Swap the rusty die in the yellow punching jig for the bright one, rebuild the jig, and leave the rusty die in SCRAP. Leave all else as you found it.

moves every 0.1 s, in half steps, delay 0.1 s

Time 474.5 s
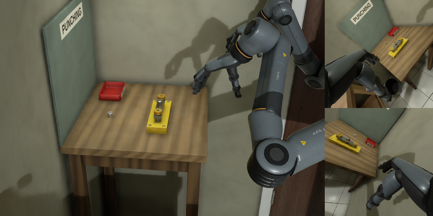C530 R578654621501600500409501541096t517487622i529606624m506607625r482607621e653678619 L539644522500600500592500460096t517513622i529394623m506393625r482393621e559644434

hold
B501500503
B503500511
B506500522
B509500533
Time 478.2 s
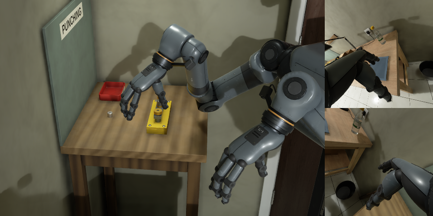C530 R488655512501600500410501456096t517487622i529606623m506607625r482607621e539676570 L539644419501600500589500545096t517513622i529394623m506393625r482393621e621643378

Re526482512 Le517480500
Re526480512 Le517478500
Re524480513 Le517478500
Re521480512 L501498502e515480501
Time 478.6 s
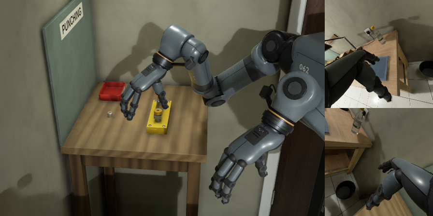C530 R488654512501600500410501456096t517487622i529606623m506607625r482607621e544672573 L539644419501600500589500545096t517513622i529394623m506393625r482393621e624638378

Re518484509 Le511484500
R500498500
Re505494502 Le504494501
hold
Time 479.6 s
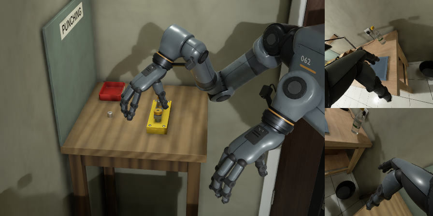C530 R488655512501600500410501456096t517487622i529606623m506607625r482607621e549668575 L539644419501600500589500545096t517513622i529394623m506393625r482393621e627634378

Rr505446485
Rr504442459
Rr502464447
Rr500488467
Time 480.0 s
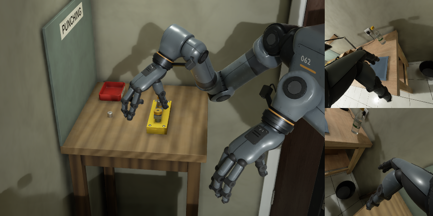C530 R488654512501600500410501456096t517487622i529606623m506607625r487545592e549668575 L539644419501600500589500545096t517513622i529394623m506393625r482393621e627634378

hold
Rr500500495
R499500504t500503501i500497501m500497500
R500504523500506500500t500508502i499492501m500491500
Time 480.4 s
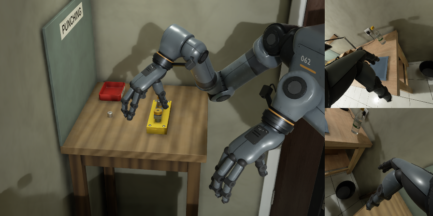C530 R488654513501600500410501456096t517487622i529606624m506607625r487540568e549668575 L539644419501600500589500545096t517513622i529394623m506393625r482393621e627634378

R499510545500512500500t500512502i499489501m500488500
R496514565500514500500t500511501i499488500m500488500
R495516580500514500500t500511500i499489500m500488500
R497518592500514500500t500509500i499489500m500488500
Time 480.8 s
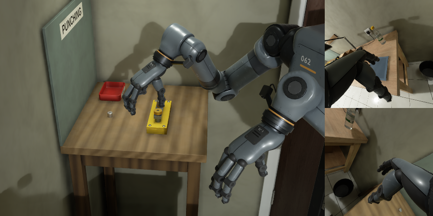C530 R487657526501600500406501465072t517502624i527590625m506591625r487540567e556670580 L539644419501600500589500545096t517513622i529394623m506393625r482393621e627634378

R498520601500514500500t500510500i499489500m500488500
R500520606500514500500t500510500i499490500m500489500
R504518607500516500500t500509500i500495500m500495500
R507516608503516501500t500498500i500499500m500499500
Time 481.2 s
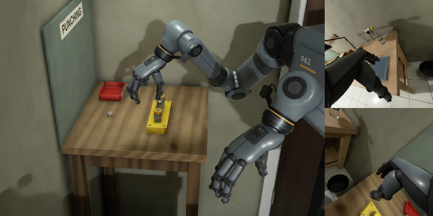C530 R487661549501600499403500476047t517514624i526578625m506578625r487540567e569673587 L539644419501600500589500545096t517513622i529394623m506393625r482393621e627634378

R510514607503516501500t501514498i499491499m500491498r500500498
R514512605502516499500t500501500i500498500m500498500r500499500
R519512606500516500500t500503499i500498500m500498500r500500501
R521510607500516500500t499497500i500503500m500503501r500500501
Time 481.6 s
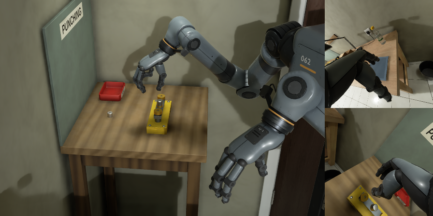C530 R491664572500600499401500487039t517518624i526574625m506574624r487540566e581674590 L539644419501600500589500545096t517513622i529394623m506393625r482393621e627634378

R524510604502516499500
R525522595502516499500
R522538581500514500500m500501500
R515552554500514500500
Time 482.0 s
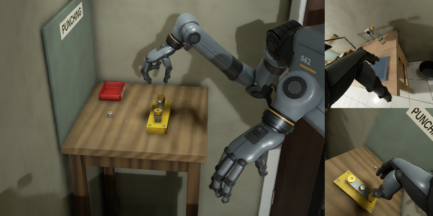C530 R496669593500600499400500499042t517517623i526576625m506576625r487540567e591674591 L540644419501600500589500545096t517513622i529394623m506393625r482393621e627634378

R508558529502514499500
R503552509502514499500 L499500498
R501538502501512502500
R500518500
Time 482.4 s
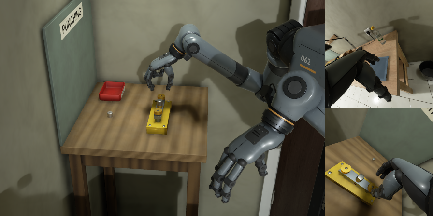C530 R497680597500600500400500509042t517517623i526576625m506576625r487540567e598677587 L539644419501600500589500545096t517513622i529394623m506393625r482393621e627634378

R500504500
hold
hold
hold
R503516503500502500500
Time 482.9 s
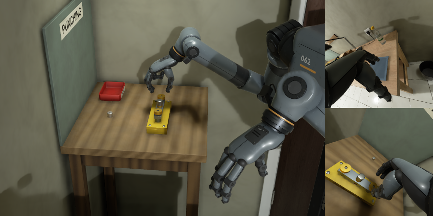C530 R497681597500600500400500510042t517517623i526576625m506576625r487540567e598677586 L539644419501600500589500545096t517513622i529394623m506393625r482393621e627634378

R506532506
R504536505
R501528502
R500516500
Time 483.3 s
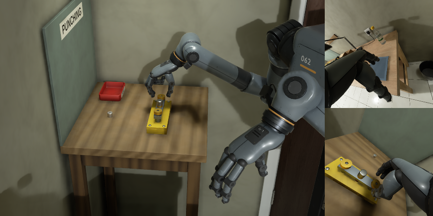C530 R498687598500600500401500510042t517517623i526576625m506576625r487540567e601678584 L539644419500600500589500545096t517513622i529394623m506393625r482393621e627634378

hold
hold
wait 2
R485502518
R468502535
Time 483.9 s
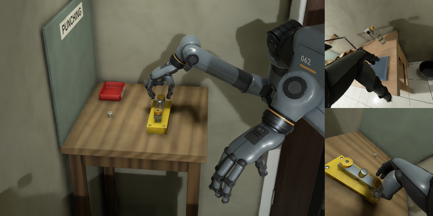C530 R498688598500600500401500510042t517517623i526576625m506576625r487540567e600678585 L539644419500600500589500545096t517513622i529394623m506393625r482393621e627634378

R458500530
R453498512502502499500
R457500488t501504500
R470498468t503505500
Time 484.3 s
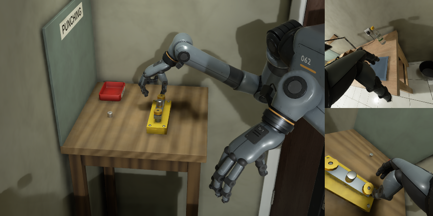C530 R490688604500600500401500511045t515514624i526576625m506576625r487540567e594677587 L539644419500600500589500545096t517513622i529394623m506393625r482393621e627634378

R492498458
R514500457t505501500
R534500471t504498501
R547502490498500501500t503494501
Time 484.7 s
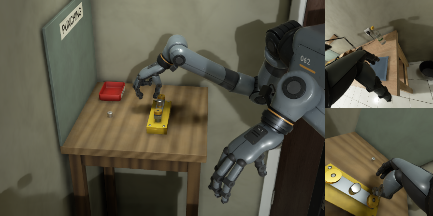C530 R487688597500600501401500511036t516524623i526576625m506576625r487540567e591678586 L539644419501600500589500545096t517513622i529394623m506393625r482393621e627634378

R545502512t500492501
R535502532t497490501
R514502544t495491500 L499498504
R491502546t493495500
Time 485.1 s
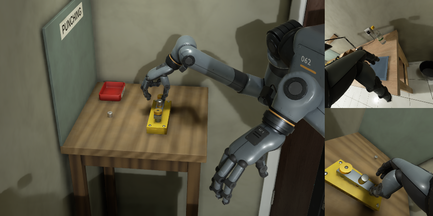C530 R495688598500600500401500511044t522515624i526576625m506576625r487540567e599678585 L540644418500600500589500545096t517513622i529394623m506393625r482393621e627634378

R468502530t494501500
R457500509t496503500
R459498485t499505500 L501502496
R472498470t501505500
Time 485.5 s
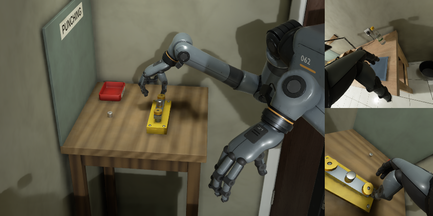C530 R489688603500600499401500511047t514513624i526576625m506576625r487540567e592677588 L539644419501600500589500545096t517513622i529394623m506393625r482393621e626634378

R494498460t504505500
R514500457t506502500
R534502469t506497500
R547502488t504493501
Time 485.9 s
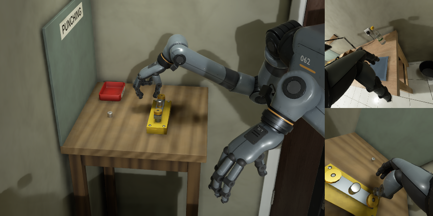C530 R488688596500600500401500511035t516525623i526576625m506576625r487540567e593678585 L539644419501600500589500545096t517513622i529394623m506393625r482393621e627634378

R547502513t501491501
R537502533t498490501
R515502543t496491500 L499498504
R491502546t494495500 L498498505
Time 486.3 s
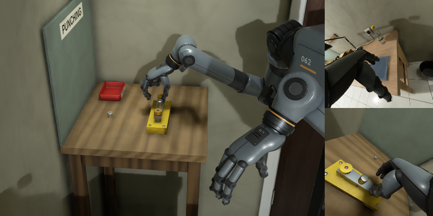C530 R495688598500600500401500511045t522515624i526576625m506576625r487540567e599677586 L540644418500600500589500545096t517513622i529394623m506393625r482393621e627634378

R468502530t494500500
R457500511t496503500
R459498485t498505500 L501502497
R472498470t500505500
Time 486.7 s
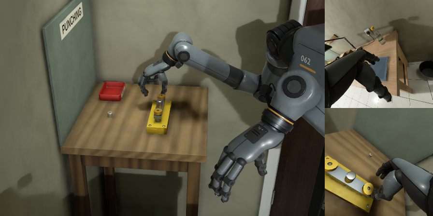C530 R489688603500600500401500511047t514512624i526576625m506576625r487540567e592676588 L539644419501600500589500545096t517513622i529394623m506393625r482393621e626634378

R494498460t503505500
R514500457t506503500 L501500497
R534502469t506498501
R548502487t505494501
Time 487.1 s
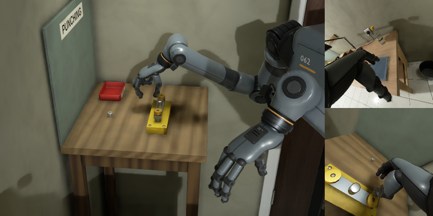C530 R488687596500600500401500510035t515525622i526576625m506576625r487540567e593678586 L539644419501600500589500545096t517513622i529394623m506393625r482393621e627634378

R549502512t503491501 L503498501
R537502533t499489501
R514504546t496490501e508498504 L499498504
R491504548t494494500
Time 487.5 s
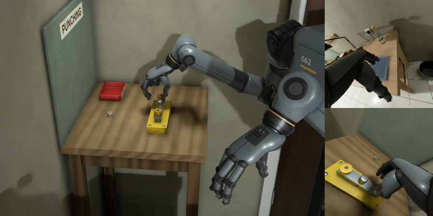C530 R495687596500600500401500511042t523518624i526576625m506576625r487540567e599678585 L540644418500600500589500545096t517513622i529394623m506393625r482393621e627634378

R470502530t494500500 L497500503
R458500508t496503500
R459498485t499505500
R470498470t501506500
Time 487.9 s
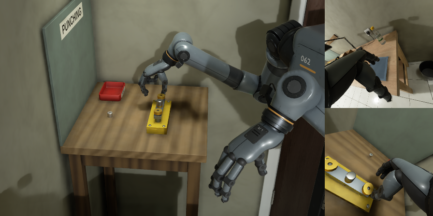C530 R489688603500600500401500511048t514511624i526576625m506576625r487540567e591677588 L539644419501600500589500545096t517513622i529394623m506393625r482393621e626634378

R492498460t504507500 L501500497
R514500457t506504500 L502500495
R535500468t506499500
R548502487 L504500499
